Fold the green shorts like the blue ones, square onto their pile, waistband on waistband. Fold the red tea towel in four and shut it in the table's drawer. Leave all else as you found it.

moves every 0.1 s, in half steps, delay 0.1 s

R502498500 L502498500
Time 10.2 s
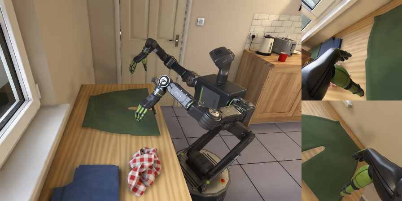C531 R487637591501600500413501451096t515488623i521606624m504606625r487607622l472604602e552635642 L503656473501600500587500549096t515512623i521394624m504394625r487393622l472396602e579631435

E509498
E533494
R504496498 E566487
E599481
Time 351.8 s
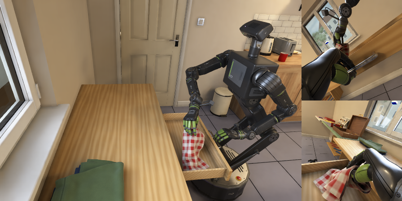C531 R575676461508584446445459427000t511546621i523554625m503559626r487550622l472551609e587634580 L622711490424564490563577509006t515462622i523442625m504441624r487441622l472442609e733656511

R499502508498498502500 Lt501471485i497518492
R497508516498496502500
R497512522498496502500
R494516527498496502500
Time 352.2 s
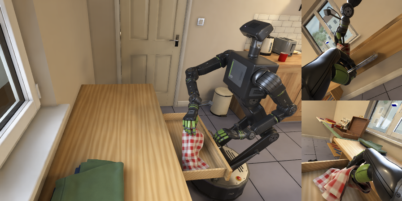C531 R574678464508583445447457427000t512546621i523554625m503559626r487550622l472551609e587636583 L622711490424564490563577509006t515462622i521441625m504441624r487441622l472442609e733656511

R493516529495496503500 Li499519491
R493516529495496503500
R494516527496494501500
R494518527496494501500 Li495517492
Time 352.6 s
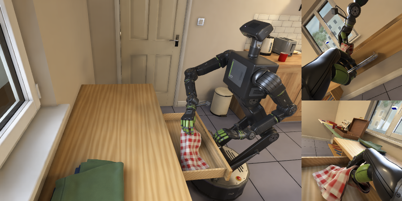C531 R572681470509582443451454426000t512546621i523554625m503559626r487550622l472551609e587639590 L622711490424564490563577509006t516462622i526442625m504441624r487441622l472442609e733656511

R494518527497496504500
R493518529497496504500
R493516529495494503500 Lt502471485i497519491
R494518527495494503500
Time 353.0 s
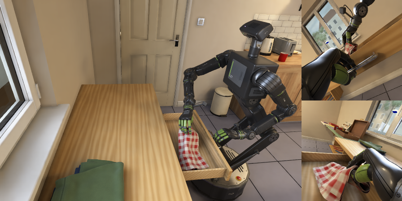C531 R571686476509580441455450426000t512546621i523554625m503559626r487550622l472551609e587641595 L622711491424564490563577509006t515462622i522441625m504441624r487440622l472442609e733656511

R492518527495494503500
R492518525495494503500
R492518525495494503500
R494518525495494503500
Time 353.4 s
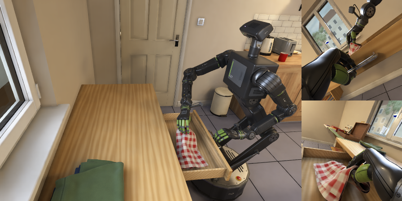C531 R569690481509578439459447426000t512546621i523554625m503559626r487550622l472551609e588643599 L622711491424564490563577509006t515462622i523441625m504441624r487440622l472442609e733656511

R494518527497494504500
R492518527497494504500
R493514521495496503500
R496510514497496504500
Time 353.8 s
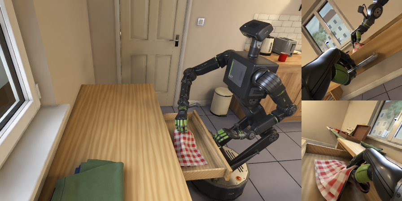C531 R567694487509577437464443426000t512546621i523554625m503559626r487550622l472551609e589645603 L622711491424564490563577509006t515462622i523442625m504441624r487440622l472442609e733656511

R499504508
hold
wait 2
Lt504471486i497520491
R498498500
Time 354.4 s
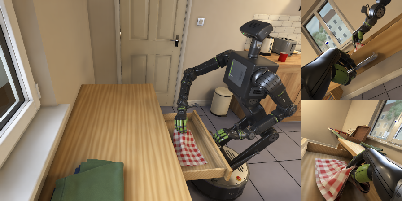C531 R567695488509577437465443426000t512546621i523554625m503559626r487550622l472551609e589645603 L622711491424564490563577509006t515462622i522441625m504441624r487440622l472442609e733656511

R496502501498500500500
R491506505 Lt504471485i502521490
R487510506
R485512508498500500500
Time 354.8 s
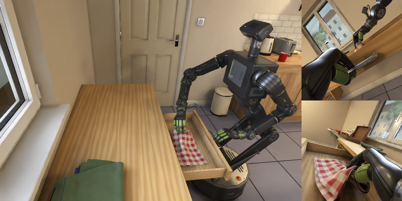C531 R565696488509576436465442426000t512546621i523554625m503559626r487550622l472551609e589645603 L622711490424564490563577509006t516462623i521442624m504441624r487441622l472442609e733656510

R485512508 Lt502471485i497520491
R485512508
R486512510498498502500
R488514510 L502498498i503521490
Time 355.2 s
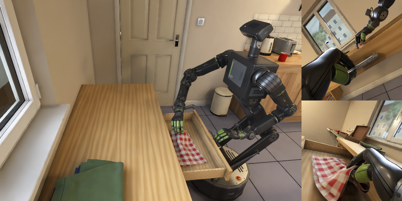C531 R562699490510575435465441427000t512546621i523554625m503559626r487550622l472551609e589646601 L622711491424564490563577509006t515462622i516442624m504441624r487441622l472442609e733656511

R490516511500498502500
R490514511497496504500
R490514513497496504500 Li494518492
R492514515499496504500
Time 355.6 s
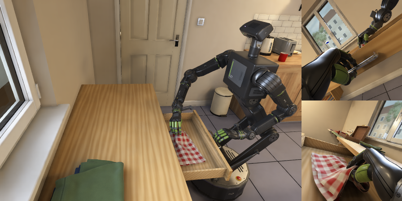C531 R559702492510574434468439427000t512546621i523554625m503559626r487550622l472551609e590647600 L622711490424564490563577509006t516463623i528443624m504442623r487441621l472442609e733656511

R494512515499494504500
R497514516499492506500 Lt503470485i495519491
R499514516499492508500
R499512518499492508500
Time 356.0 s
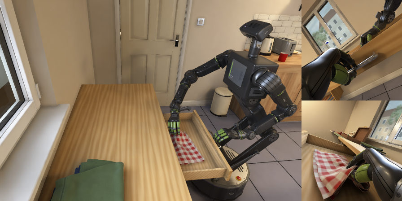C531 R558706495510574434474438426000t512546621i523554625m503559626r487550622l472551609e590648599 L622711490424564490563577509006t515462622i525442625m504441624r487441622l472442609e733656511

R499512518499492506500
R499512516499492506500 Li495520490m501510495
R500508510499494506500
R501504506
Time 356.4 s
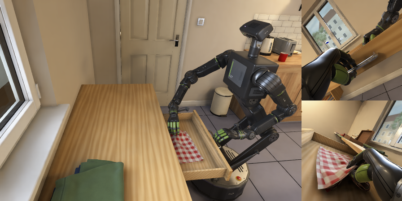C531 R558709499510574434482436425000t512546621i523554625m503559626r487550622l472551609e591648599 L622711490424564490563577509006t516462623i526442625m504441624r487441622l472442609e733656511

hold
hold
Lt503470485i494521489
hold
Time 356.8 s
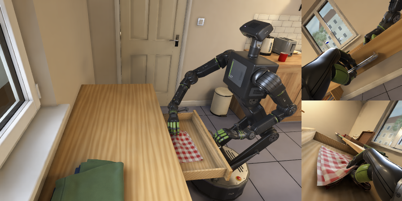C531 R558709499510574434483436425000t512546621i523554625m503559626r487550622l472551609e591649599 L622711490424564490563577509006t516462623i524442625m505441624r487441622l472442609e733656511

Rt508528484i496481491m502487494r500500499l500501500
R500500500t506514493i497490495m502492496r500504500l500504500
Rt504496501i498500499m501497499r500507500l500506500 Lt504470485i500520491
Rt503490503i498504500m500499499r500507500
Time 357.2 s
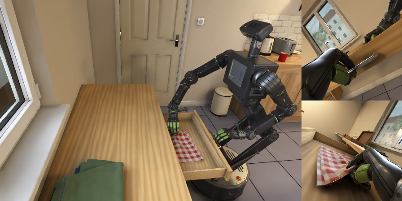C531 R558709499510574434483436425000t511545622i523555625m504559626r487553622l472555609e591649599 L622711490424564490564577509006t515462623i519442624m505441623r487441622l472442609e733656511

R500498500t504489503i498503500l500506500
Rt504491502i498503500
Rt502492501i498506500m501504500r500505500l500506500
Rt500496500m501505500
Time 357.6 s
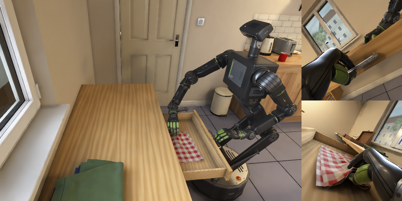C531 R558709499510574434483436425011t516533625i520559625m504559625r487559622l472561609e591649599 L622711490424564490564577509006t516462622i518442624m505441624r487441622l472442609e733656511

R500500500t499499500i500505500
hold
Rt499499500i500504500m500503500r500502500l500502500
R502496502t500499500m500503500
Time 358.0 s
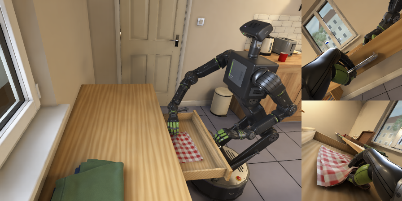C531 R558709499510574434483436425017t515532625i520564625m504563625r487563622l472564609e591649599 L622711490424564490564577509006t516462622i518442624m505441624r487441622l472442609e733656511

Rt500497500i500504501m500505500r500503500l500504500
hold
R500496502t500495500i501505500m500505500r500504500l500505500
R499492504l500503500
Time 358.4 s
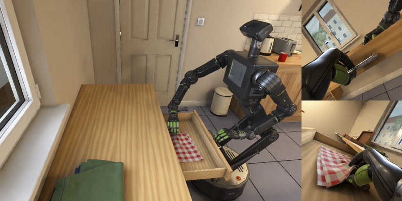C531 R558709500510574434483436425025t515528625i521569626m504569625r487566622l472568609e591648600 L622711490424564490564577509006t516462622i518442624m505441624r487441622l472442609e733656511

R499492508t500495500i501506500m500505500r500505500l500505500
R501494508i500501500m500501500
R500494512t500497500r501504500l500503500
R501492518
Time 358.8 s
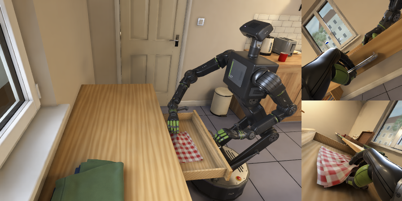C531 R558708502510574434483436425033t515524625i521572625m504572625r487571622l472573609e590647602 L622711490424564490564577509006t516462622i518442624m505441624r487441622l472442609e733656511

R502492523502498500500t500498500i499500500m500501500r500502500l500502500
R501494522504500501500t500498500i500501500
R501492522t500497500m500502500r500502500l500502500
R501490522504500501500r500501500
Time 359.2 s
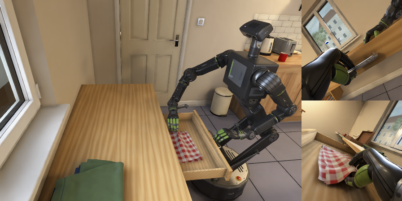C531 R558706507509575435483437424036t515522625i521573625m504573625r487573622l472575609e589646608 L622711490424564490564577509006t516462622i518442624m505441624r487441622l472442609e733656511

R501488522504500499500t500498500i500502500m500502500r500502500l500502500
R503486521504502499500 Lt503470485i502521490
R503482521504502499500t500498500i500502500m500502500r500502500l500502500
R505474521504502499500
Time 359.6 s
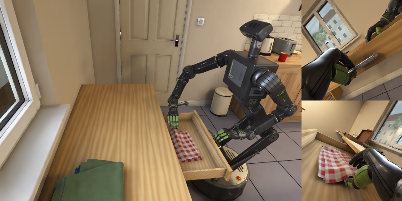C531 R558703512509578438482440422040t515520625i521575625m504575625r487575622l472577609e588642614 L622711491424564490564577508006t515462623i516442624m505441623r487441622l472442609e733656510

R505468521504504499500t500497500i500502500m500502500r500502500l500502500
R503466519506504499500
R506458523507504497500t501497500i500503500m500502500r500503500l500503500
R509444530505506495500
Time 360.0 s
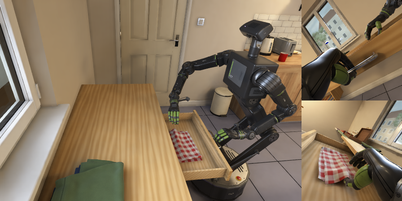C531 R559696517508580441478443420045t515517625i521577625m504577625r487577622l472579609e587635623 L622711491424564490564577508006t515462622i516442624m504441623r487441622l472442609e733656510

R510434536505508493500t500497500i500503500m500503500r500503500l501503500
R512430536505510493500t500498500m500502500
R514432541505510493500t500498500i500502500m500503500r500502500l500502500 Lt502470485i503522489m500509495
R515440549503512492500
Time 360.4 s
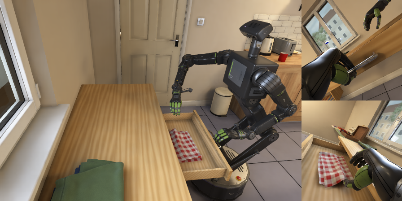C531 R562682525508582443469448420050t515514625i521579625m504580625r487580622l473582609e587622635 L622711490424564490564577508006t515462622i518442624m504441623r487441622l472442609e733656510

R514440555504514490500t500498500i500502500m500502500r500502500l500502500 Li502521490m500509496
R515442559504514488500t500498500 Li498518491
R515448559502514490500t500497500i500503500m500502500r500503500l500503500
R514458563502516488500 Lt502471485i500520490
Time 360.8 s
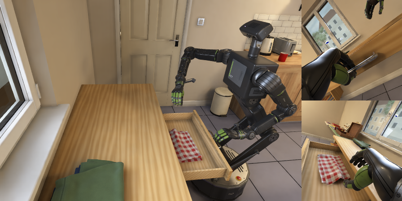C531 R565669539508583444457452424054t515512625i521582625m504582625r487582622l472585609e593611649 L622711490424564490563577509006t515462622i522442624m504441624r487441622l472442609e733656511

R514464567502518486500t500497500i500503500m500503500r500503500l500502500 Li498519491
R511464569502518486500
R510470562502516488500i500501500 Li495517492
R508480552502512490500 Lt502470485i493516493
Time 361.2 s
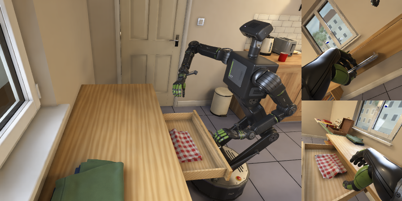C531 R567662554508583444442458430060t515509625i521584625m504584625r487585622l472587609e604602661 L622711490424564490563577509006t515463623i527443624m504442624r487441622l472442609e733656511

R505490535501508494500
Lt503470485i496519491
hold
hold
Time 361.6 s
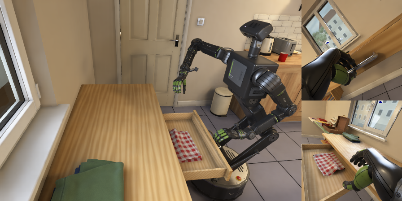C531 R568661558508582444439460432060t515509625i521584625m504584625r487585622l472587609e607599663 L622711490424564490563577509006t515463623i528443624m504441624r487441622l472442609e733656511

Lt503470485i492517492
R500498500
R500498498502500500500t500499500i500501500m500501500r500501500l500501500 Li493519491
R502502486503498505500
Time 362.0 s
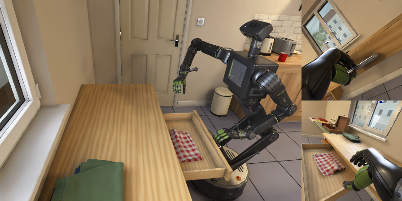C531 R568661558508583444439460432060t515509625i521584625m504585625r487585622l472587609e607599663 L622711491424564490563577509006t515462622i520442624m504441624r487441622l472442609e733656511

R502506472506496511500t500497500i500503500m500503500r500503500l500502500 Lt505471485i500521490
R504510460509494518500l500502500
R506512450511492522500t500496500i500504500m500504500r500504500l500503499
R506512446510490524500
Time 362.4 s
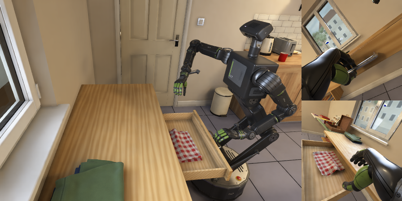C531 R569663551500587450447458427066t515506625i521587625m504588625r487588622l472589609e602603659 L622711490424564490563577509006t516463623i524442624m504441624r487441622l472442609e733656511

R505512444510490524500t500496500i500504500m500503500r500503500l500504499 Lt503470485i496519491
R505514446510490524500i500502500m500502500
R506514448510490524500t500496500i500503500m500503500r500503500l500505498
R508512447510492524500m500503500e465510454
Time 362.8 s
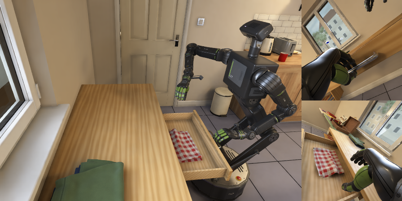C531 R570666539488589457461455419073t515502625i521591626m504591625r487591622l472593608e594608650 L622711490424564490563577509006t516463623i526442624m504441624r487441622l472442609e733656511

R506512446510492524500t500496500i500504500m500504500r500504500l500503499e464508446
R506516446513490520500e465508440
R506522446514488516500t500496500i500504500m500504500r500505500l500503499e465500438 Li494520490m501509495
R505528444515484508500
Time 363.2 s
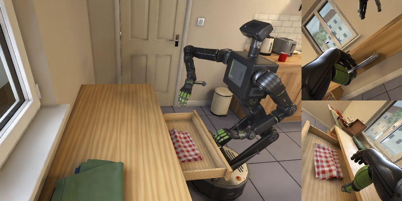C531 R571670527477590464475458413082t515498625i521595626m504595625r487596622l472596606e586609637 L622711490424564490563577509006t516463623i526443624m504442624r487441622l472442609e733656511

R503534442516480499500t500496500i500504500m500504500r500504500l500503498
R503536442517480495500m500503500
R503536444517480497500t500496500i500504500m500505500r500504500l500504498
R505536444519480497500
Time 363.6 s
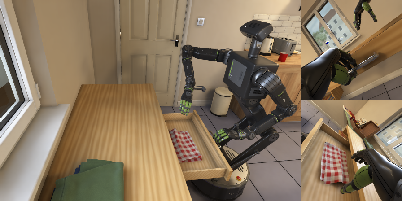C531 R572679515483595473488470405091t515493625i521600626m504600625r487600622l473597606e579603617 L622711490424564490563577509006t517463623i527443624m505442623r487441621l472442609e733656511

R505538442519480497500t500496499i500504499m500504500r500505500l499506497 Li493521489m500508496
R503538440519480497500m500503500
R505538442517480495500
R504542448517484497500 Lt505470485i500520491m500509496r501505498
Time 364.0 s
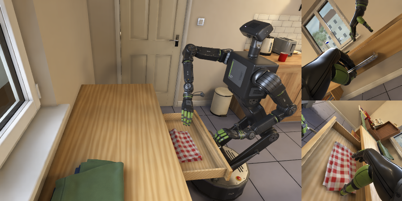C531 R573688502490598484503485401096t515490624i521604625m504604625r487605622l472602603e580595590 L622711491424564490563577509006t515463623i519442624m505441623r487441622l472442609e733656511

R503550454514488500500
R505552458512488500500
R504552462512490500500e527534421
R503542468510492500500e521538443
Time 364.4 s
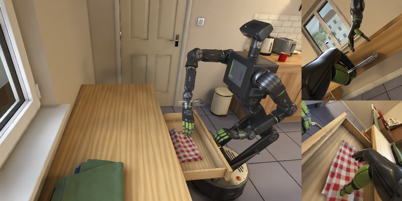C531 R574700493492599494512495401096t515489623i521604625m504604625r487605622l472603603e586598569 L622711490424564490563577508006t516463623i517442624m504441624r488441621l472442609e733656511

R503532478508496499500e515530468
R502524490504498501500
R500524498
R500524502
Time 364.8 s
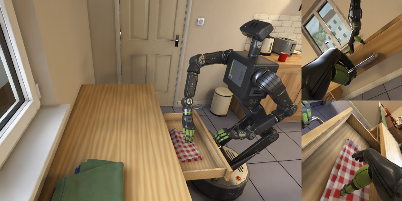C531 R574707490492600498515499401096t515489623i521604625m504604625r487605622l472603603e588605564 L622711490424564490563577508006t516463623i517442624m504441624r488441621l472442609e733656511

R502522502
R500516502
R498510500 Lt503470485r500504499
R500508500e496516510
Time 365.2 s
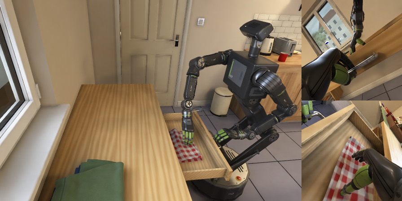C531 R574711490492600498515499401096t515489623i521604625m504604625r487605622l472603603e588609564 L622711490424564490564577508006t516463623i517442624m504441624r487441621l472442609e733656511

R502508502e496514510
R500508502e499512504
R500506500
hold
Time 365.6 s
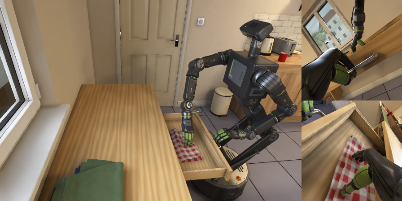C531 R574713490492600498515499401096t515489623i521604625m504604625r487605622l472603603e588612565 L622711491424564490564577508006t515463622i517442624m504441624r487441622l472442609e733656511

R500500502
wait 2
Li503521490r501505498
hold
R500500500
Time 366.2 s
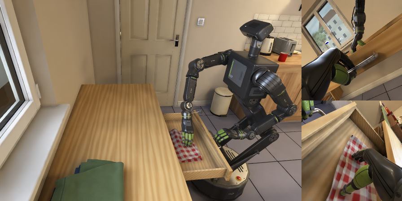C531 R574713490492600498515499401096t515489623i521604625m504604625r487605622l472603603e588612565 L622711490424564490563577509006t516463623i520442624m505441624r487441622l472442609e733656511

R500504502
R500506502 Lt501470486i499520491r500504498
R500504502
R502504502t501501500
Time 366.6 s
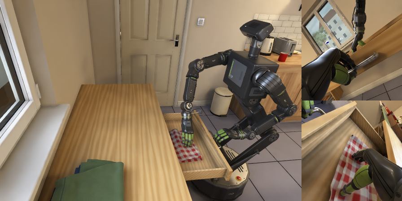C531 R574714490492600498515499401096t514489623i521604625m504604625r487605622l472603603e588613565 L622711490424564490563577509006t516463623i524442624m505441624r487441621l472442609e733656511

hold
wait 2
Ri499500500
Lt502470485i495519491
R504504503498502500500t501502501e496506510
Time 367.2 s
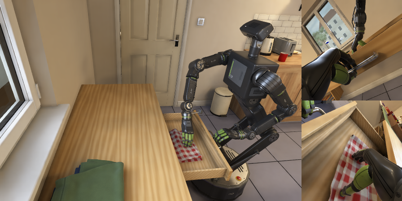C531 R574714490492600498515499401096t515489623i521604624m504604625r487605622l472603603e588613565 L622711490424564490563577509006t516463623i525442625m505441624r487441621l472442609e733656511

R510502504498504500500t502502501i500499500e494504509
R514502504500504500500t502503501e497498508 Li498521490
R514504502500504500500t503502501i500498501
R514502502498504498500t504502501i500497501
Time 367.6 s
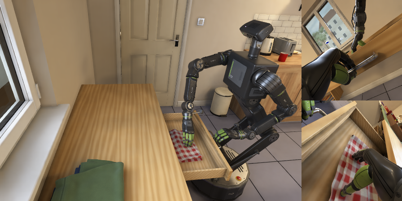C531 R576714490491600498512499401096t513489623i520604624m504604625r487605622l472603603e587612566 L622711490424564490563577509006t516462623i524442625m505441624r487441621l472442609e733656511

R514502504498504498500i501496501
R514502504498504500500t504503500i501496501
R514504504498504500500i501497501
R516504503498504498500t504502500i500497501
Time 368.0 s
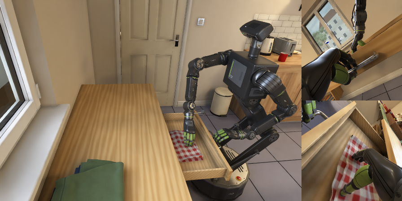C531 R578714491491600497509498400096t515490623i521601625m504604625r487605622l472603603e587611566 L622711490424564490563577509006t516463623i526443624m505441624r487441621l472442609e733656511

R516502503498504498500i500496501
R516502503500504500500t504503501
R514502504500504500500t503504501
hold
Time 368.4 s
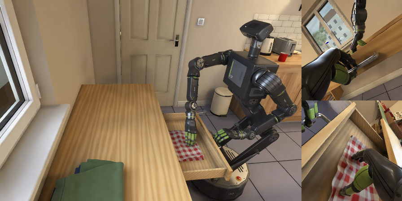C531 R580714491491600498506498400096t516490623i521598626m504604625r487605622l472603603e587609565 L622711490424564490563577509006t516463623i527443624m505441624r487441621l472442609e733656511

Ri501498501
Lt503470484i493521489
Ri501497500
Rt501502500i500498500
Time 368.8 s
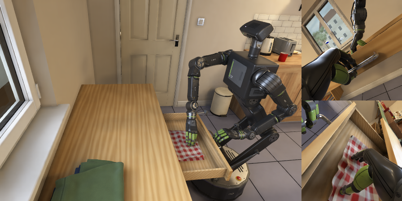C531 R581713491491600498506498400094t517492623i521598627m504604625r487605622l472603603e587609565 L622711490424564490563577509006t516463623i525442624m505441624r487441621l472442609e733656511

Ri500500499
hold
hold
Ri500499501
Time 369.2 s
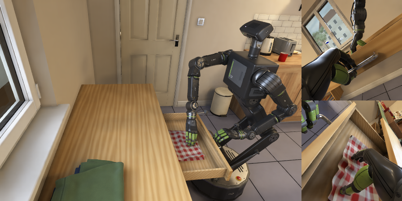C531 R581714491491600498506498400093t516493623i521598626m504604625r487605622l472603603e587609565 L622711490424564490563577509006t516462623i523442624m505441624r487441621l472442609e733656511

Rt500501500i500497501
hold
Ri500497501
hold
